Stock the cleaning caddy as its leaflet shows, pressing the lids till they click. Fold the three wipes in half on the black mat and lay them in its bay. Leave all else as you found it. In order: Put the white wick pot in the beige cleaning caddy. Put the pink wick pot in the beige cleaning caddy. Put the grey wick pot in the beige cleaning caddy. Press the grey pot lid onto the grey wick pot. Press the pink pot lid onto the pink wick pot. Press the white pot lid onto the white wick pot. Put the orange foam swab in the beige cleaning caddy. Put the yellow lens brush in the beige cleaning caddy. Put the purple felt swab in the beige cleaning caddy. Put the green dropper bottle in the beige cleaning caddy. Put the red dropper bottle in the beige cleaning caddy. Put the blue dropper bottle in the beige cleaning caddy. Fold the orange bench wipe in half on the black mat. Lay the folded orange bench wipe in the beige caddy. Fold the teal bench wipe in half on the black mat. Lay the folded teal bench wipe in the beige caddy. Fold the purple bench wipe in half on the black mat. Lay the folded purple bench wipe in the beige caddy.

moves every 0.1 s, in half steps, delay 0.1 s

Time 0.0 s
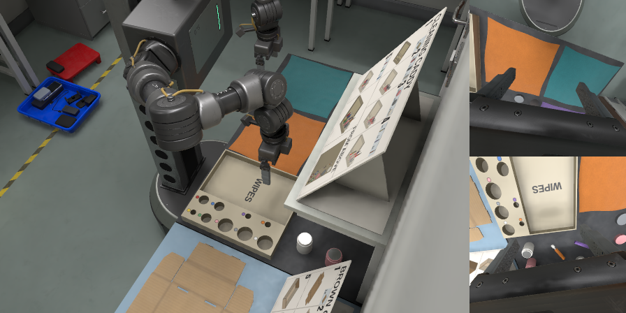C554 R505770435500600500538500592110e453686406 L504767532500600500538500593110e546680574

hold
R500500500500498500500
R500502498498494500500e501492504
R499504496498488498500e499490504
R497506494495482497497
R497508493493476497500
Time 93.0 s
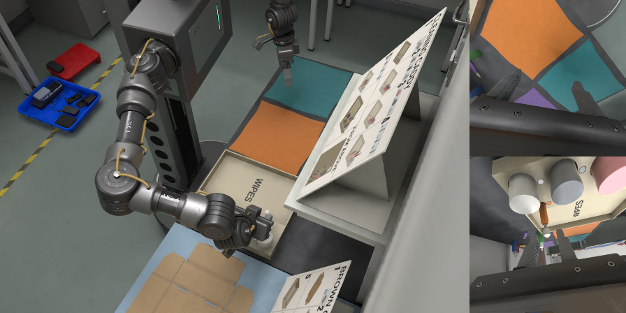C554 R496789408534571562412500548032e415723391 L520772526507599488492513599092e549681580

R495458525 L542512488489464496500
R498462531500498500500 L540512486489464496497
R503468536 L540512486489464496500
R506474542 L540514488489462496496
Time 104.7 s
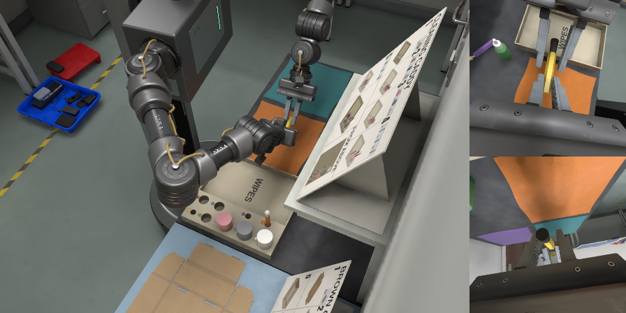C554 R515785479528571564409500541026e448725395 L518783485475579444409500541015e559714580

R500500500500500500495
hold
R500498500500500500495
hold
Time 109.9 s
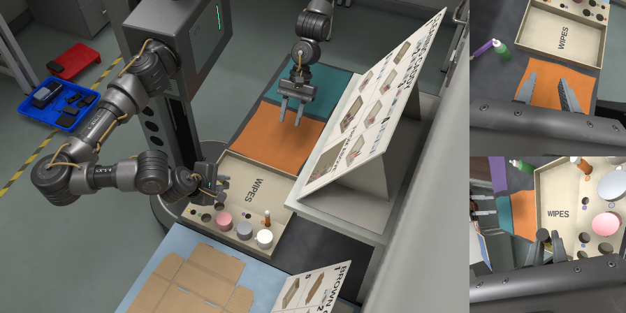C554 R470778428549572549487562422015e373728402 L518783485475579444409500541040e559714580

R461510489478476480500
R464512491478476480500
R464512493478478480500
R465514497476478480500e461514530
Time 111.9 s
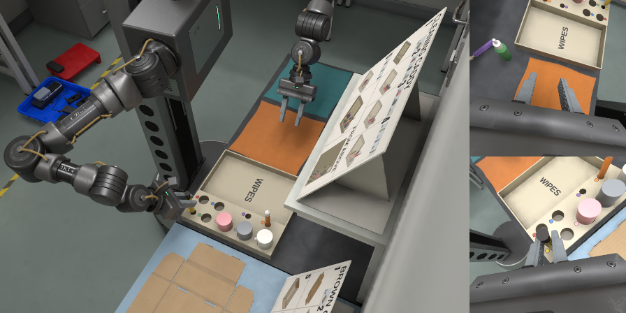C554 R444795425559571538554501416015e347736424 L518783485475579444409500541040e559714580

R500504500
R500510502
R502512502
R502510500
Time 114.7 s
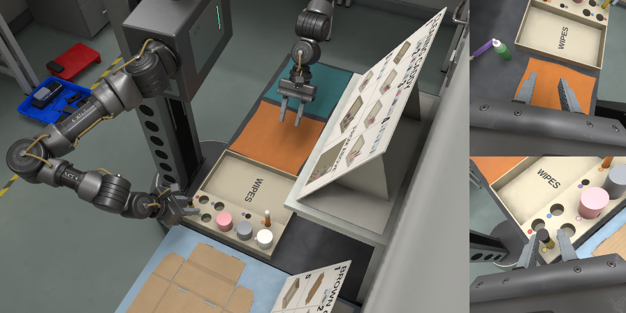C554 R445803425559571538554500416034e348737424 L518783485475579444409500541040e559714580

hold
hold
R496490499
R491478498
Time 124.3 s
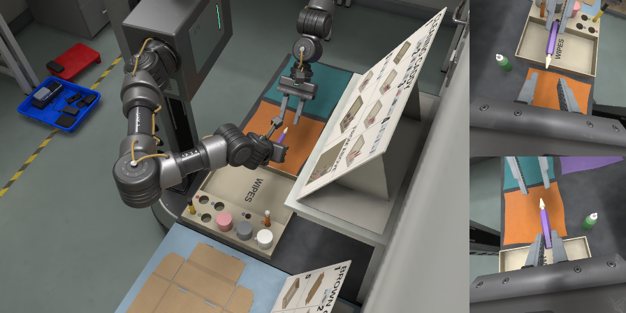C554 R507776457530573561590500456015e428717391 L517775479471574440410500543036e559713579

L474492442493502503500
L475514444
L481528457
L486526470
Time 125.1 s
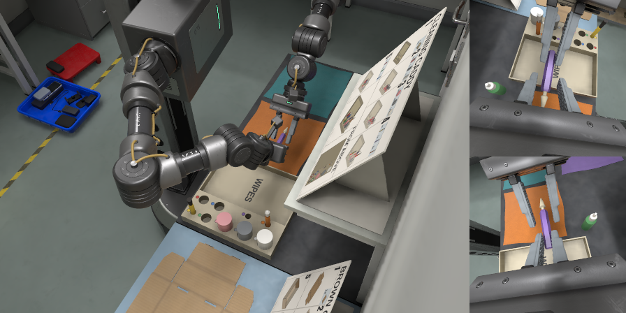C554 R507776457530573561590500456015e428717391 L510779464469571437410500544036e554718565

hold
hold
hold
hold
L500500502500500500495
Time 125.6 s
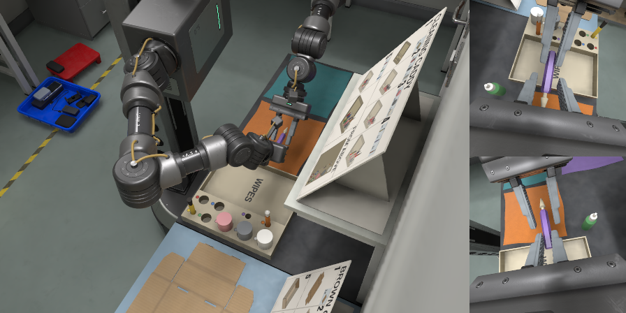C554 R507776457530573561590500456015e428717391 L510779463469571437410500544036e554719565

hold
hold
L498500500500500500495
hold
L500500500500500500495
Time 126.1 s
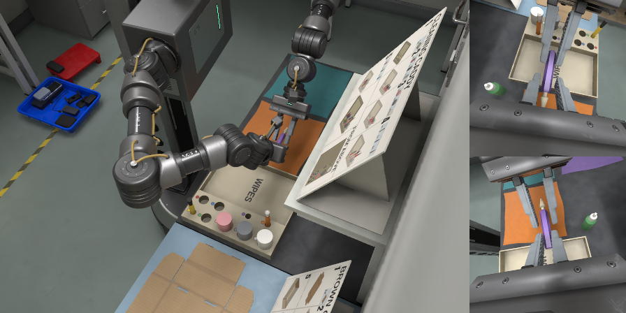C554 R507776457530573561590500455015e428717391 L510779464469571437410500544027e554719565

L500498500
L500498500500500500495
hold
L498500500500500500495
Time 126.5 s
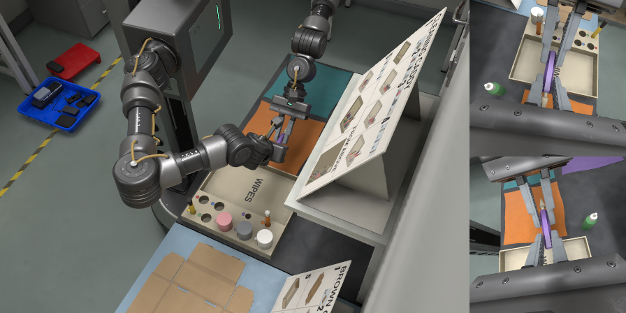C554 R507776457530573561590500456015e428717391 L510779464469571437410500544017e554719565

hold
L498500500500500500495
hold
L498500502500500500495
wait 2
R502500500500502500531
hold
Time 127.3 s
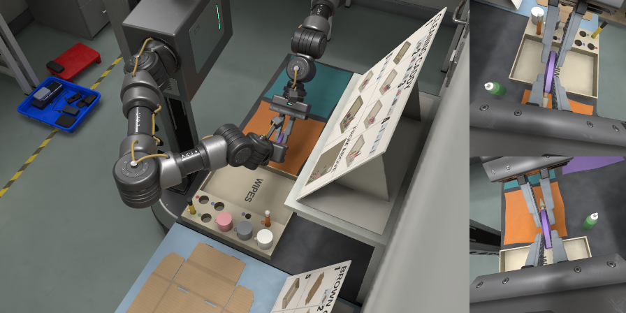C554 R507776457530573562590500456015e428717391 L511779464469571437410500544015e554719565

hold
hold
hold
hold
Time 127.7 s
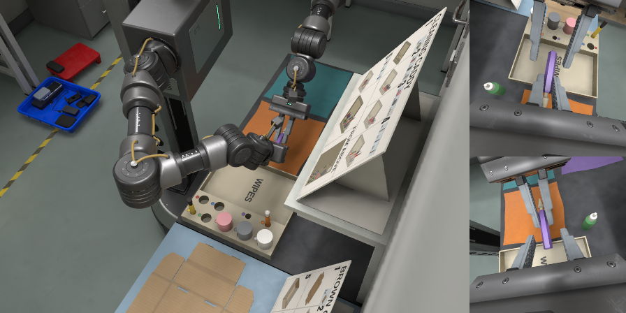C554 R508776457530573561590500455046e428717391 L510779464469571437410500544015e554719565

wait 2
L504496509
L510492522
L518486539
L522482553500498502500
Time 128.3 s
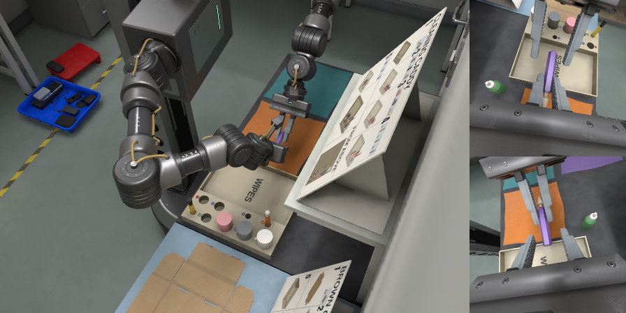C554 R507776457530573561589500455046e428717391 L511778465469571437410500544015e555718567

L522484551502488510500
L519488543505480517500
L512494530508474521500e511500535
L508496519508470523500
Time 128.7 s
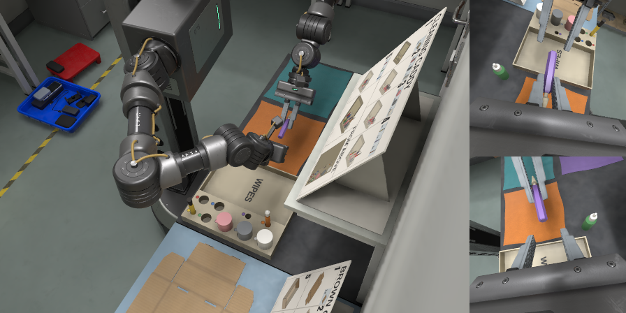C554 R507776457530573561589500455046e428717391 L515775475470570435407494537015e559718578

L506498511508470523500
L506498511508470523500
L507498513508470523500
L507498513508470523500
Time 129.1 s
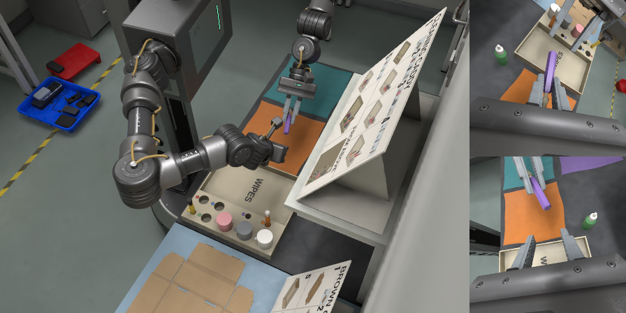C554 R507776457530573561589500455046e428717391 L517775479472569433404477516015e560719582

L507500513508470523500
L507498513508470523500
L507498513508470523500
L507498513508470523500
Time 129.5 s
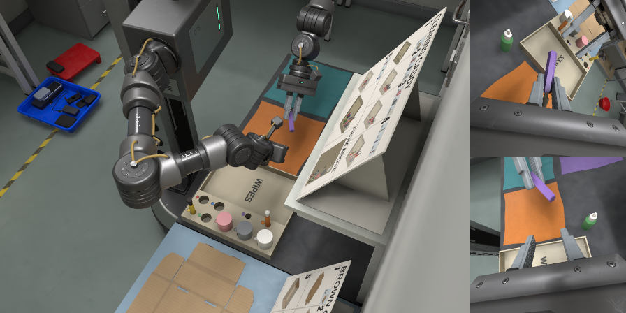C554 R507776457530573561589500455046e428717391 L518774481475569432408461494015e561721585

L507500513508470523500
L507498513508470523500
L507498513508470523500
L507498513508470523500
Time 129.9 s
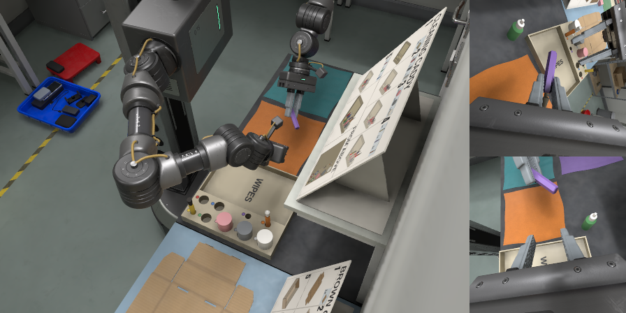C554 R507776457530573561589500455046e428717391 L520774484479569431420447472015e561722588

L506500511507470523500
L506500511507470523500
L508500511507470523500
L508498509507472523500e501496506
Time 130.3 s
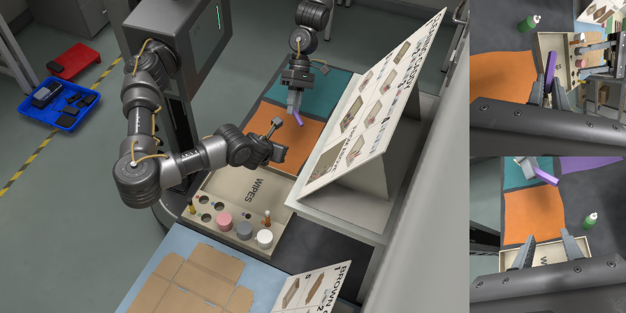C554 R507776457530573561589500455046e428717391 L521774486482569430438437454015e562723590

L505498507507472523500e501496504
L505498505505470524500e501498504
L507498505503470524500
L507498503503470524500
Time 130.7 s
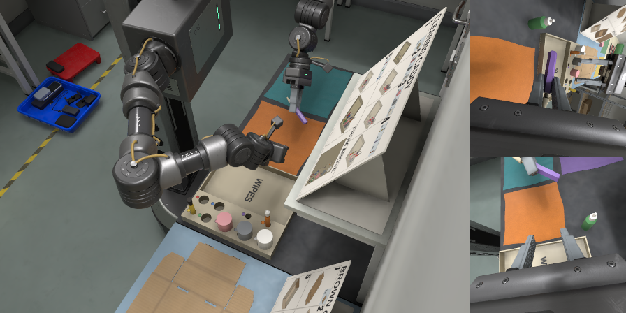C554 R507776457530573561589500455046e428717391 L522774488485569430460431440015e562723591

L506498501503472526500
L504500501503472526500
L506500501501470524500
L506500499501470524500
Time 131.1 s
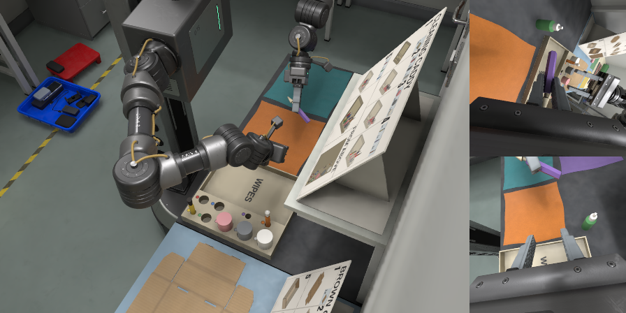C554 R507776457530573561589500455046e428717391 L524774488487568428486427433015e562724592

L506500499501472524500
L506500499501472526500
L506500501501470526500
L506500501503470524500
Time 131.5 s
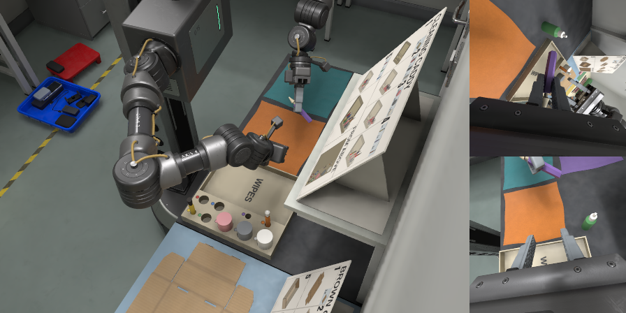C554 R507776457530573561589500455046e428717391 L525774488491567426514427433015e562727593

L506498499503470524500
L504498499501474524500
L502500500501482514500
hold
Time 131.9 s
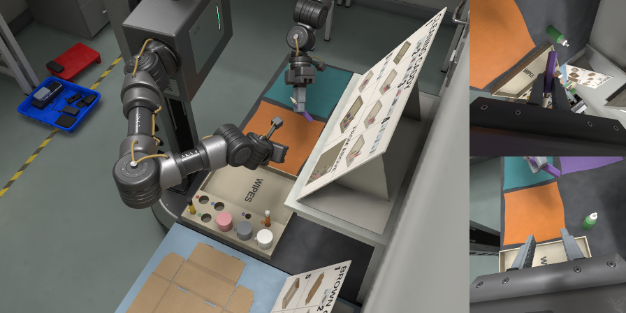C554 R507776457530573561589500455046e428717391 L526773488494566425540433438015e562728593

L500500500500500500500
hold
hold
hold
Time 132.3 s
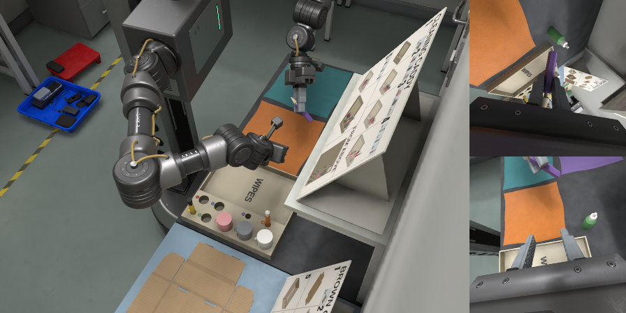C554 R507776457530573561589500455046e428717391 L526774488495566425543434439015e562728593

R498496490 L502498500500488510500
R500496480 L504498499502476520500
R504498469498504500500 L504500499501470526500
R512502465498510502500e494492501 L506500501501470526500e498494500
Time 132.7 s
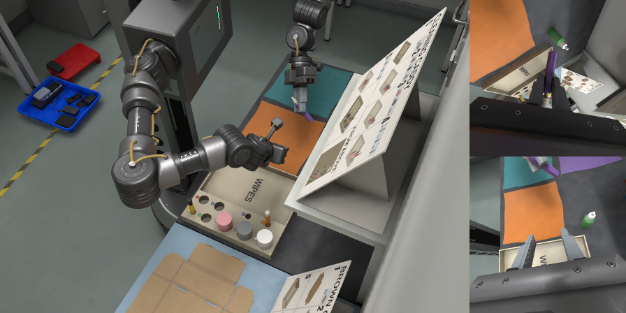C554 R508776455531573561589500455046e427717391 L527773488496566425552437442015e562728592

R521508473496522503500 L506500501501470526500
R531516490496528503500 L506500501503472524500
R534522497497534505500 L504500501503472524500
R536522497497534505500 L506500499501470524500
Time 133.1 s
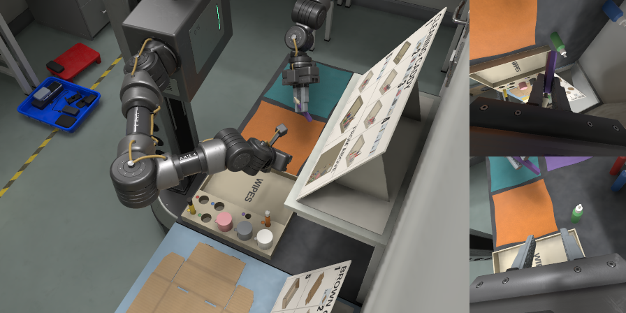C554 R511778450537575555583501444046e427716391 L528774488500566425574449455015e562727592

R536522497495536505500 L506500499501470524500
R536524497494536503500 L506500501501470524500
R536524497494536503500 L506500501501472526500
R534524497495536505503 L506500501501472526500
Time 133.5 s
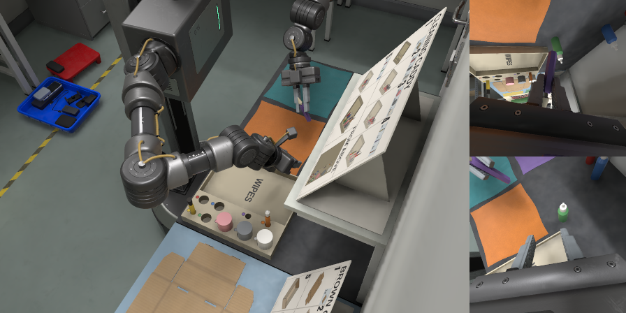C554 R519782449547577543566501425046e432718392 L529774488504567426589464473015e562727590

R538524499495536505500 L506500501503470526500
R539530501497534505500 L506500501503470524500
R542540506496526503500e560504515 L506500501501472524500
R543546514498516500500 L504500501500474522500
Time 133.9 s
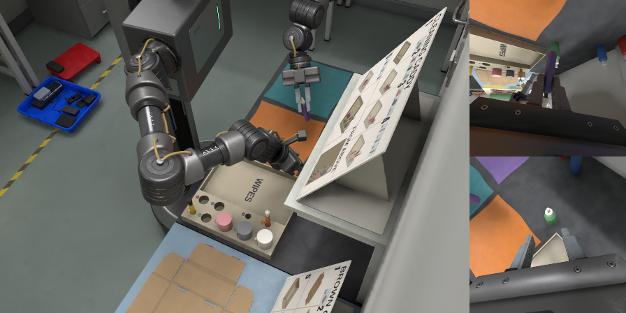C554 R527788449553580528545501411049e442719394 L531774488507569428598482492015e562726588

R542546518498508500500 L504500501502476520500
R536542519 L504500499501480516500
R525532513 L504500499500486512500
R516522509 L502500500500492508500
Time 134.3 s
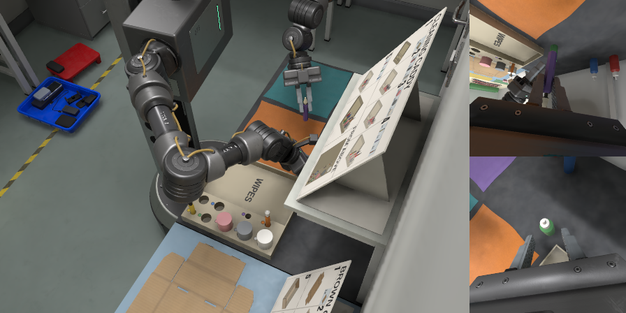C554 R535797452554581523538500408049e453722397 L532774488509570430600496509015e561725586

L500500502501496504500
hold
hold
R500500500
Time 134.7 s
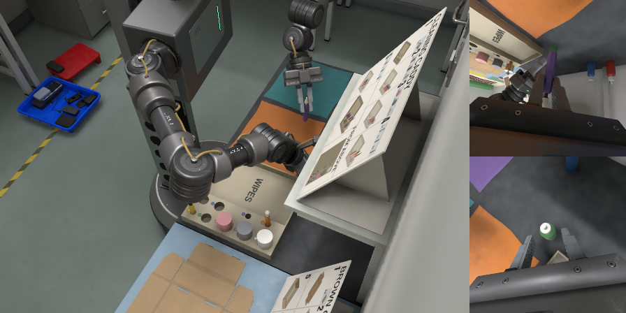C554 R537800454554581523538500408049e456724398 L532774488509571430599500513015e561725586

hold
R502504502500500500497
R509512504500500500497
R514520508
R518524509
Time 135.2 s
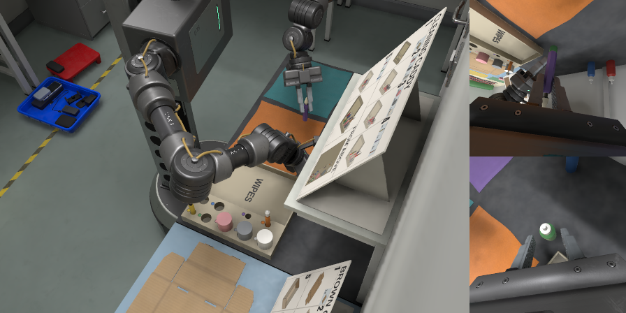C554 R538801454554581523538500408046e457725398 L532774488509571430599500513015e561725586

R516526507
R515522505
R509516506
hold
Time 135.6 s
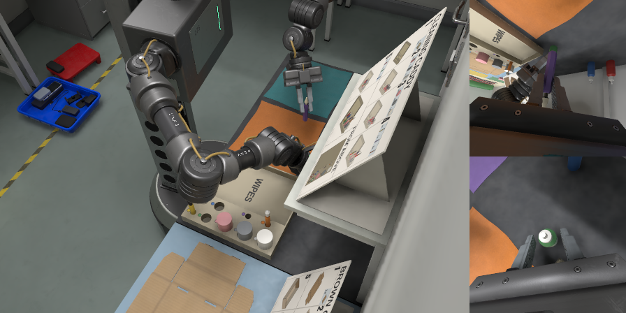C554 R541806455554581523539500408046e460728400 L532774488509571430599500513015e561725586

hold
R500500500
hold
R500500500500500500497
hold
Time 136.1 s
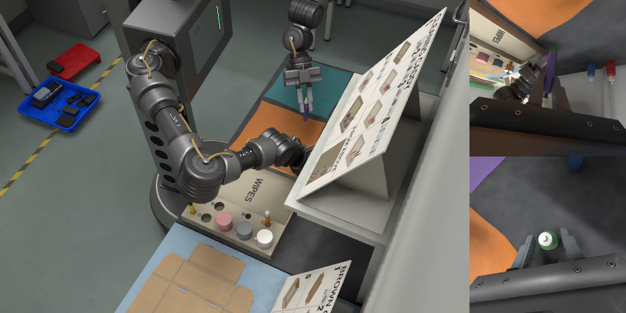C554 R542807456554581523539500408046e461729401 L532774488509571430599500513015e561725586

hold
R500498500500500500497
hold
R500500500500500500497
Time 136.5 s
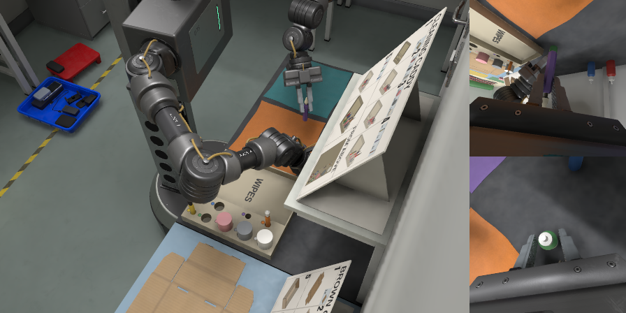C554 R542807456554581523539500408040e461729401 L532774488509571430599500513015e561725586

hold
R500500500500500500497
hold
R500500500500500500497
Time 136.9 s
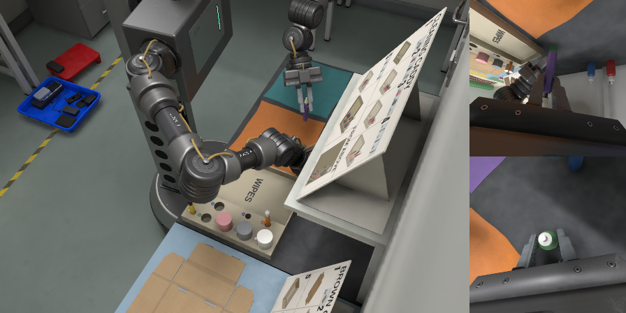C554 R542807456554581523539500408034e461729401 L532774488509571430599500513015e561725586

hold
R500500500500500500497
hold
R500500500500500500497
hold
hold
R500500500500500500497
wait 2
R500490500
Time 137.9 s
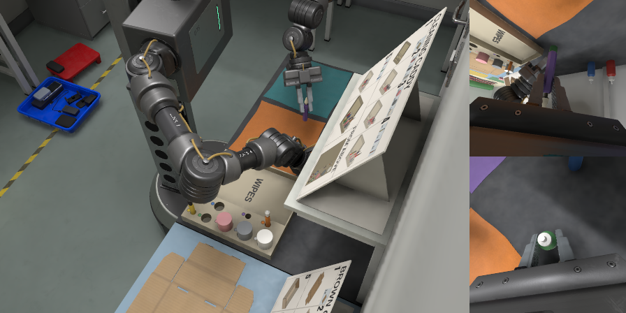C554 R542807456554581523539500408029e461729401 L532774488509571430599500513015e561725586

R498478500
R494464499
R487454496500498500500
R475442488500494500500
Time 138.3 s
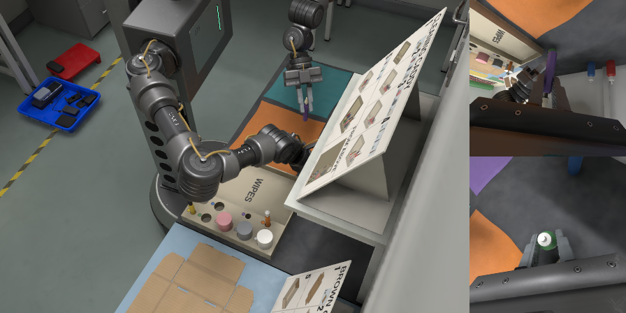C554 R541802455554581523539500408029e460727400 L532774488509571430599500513015e561725586

R464432484500490500500e458454484
R458428482500490500500e448452482
R453428481500488500500e442456483
R448432475500484500500
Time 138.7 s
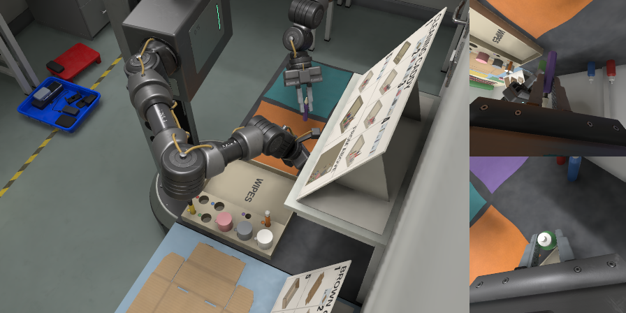C554 R534789452553581526544500410029e452718397 L532774488509571430599500513015e561725586

R443438470500478500500
R438452463500472500500
R435464460500466500500
R435478458500464502500
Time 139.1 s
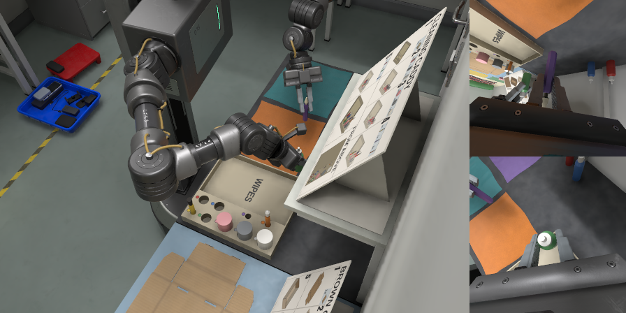C554 R522777446548581534558500419029e437713393 L532774488509571430599500513015e561725586

R439488459500462502500
R441494460500462500500
R443496458500462500500
R443496460500464500500
